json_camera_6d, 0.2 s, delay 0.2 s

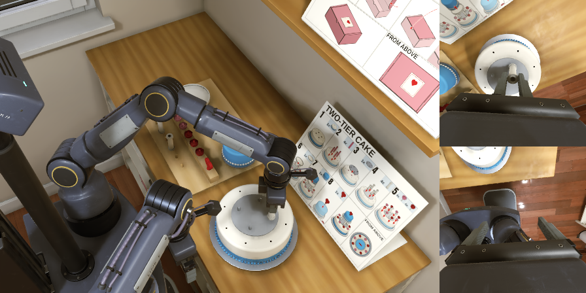R -90 238 968, 1 62 79, 47 69 -55, 110. L 148 161 1220, 2 62 78, -7 78 -62, 23. Base. Camera 1238, -1 -62 -78
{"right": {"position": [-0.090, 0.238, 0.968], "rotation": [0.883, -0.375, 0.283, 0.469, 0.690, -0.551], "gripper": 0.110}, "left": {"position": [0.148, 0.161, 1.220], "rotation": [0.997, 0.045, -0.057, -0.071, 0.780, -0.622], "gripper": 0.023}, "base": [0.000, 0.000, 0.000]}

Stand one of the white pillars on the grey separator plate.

{"right": {"position": [-0.090, 0.238, 0.968], "rotation": [0.883, -0.375, 0.283, 0.469, 0.689, -0.552], "gripper": 0.110}, "left": {"position": [0.149, 0.168, 1.229], "rotation": [0.997, 0.044, -0.057, -0.070, 0.780, -0.622], "gripper": 0.000}, "base": [0.000, 0.000, 0.000]}
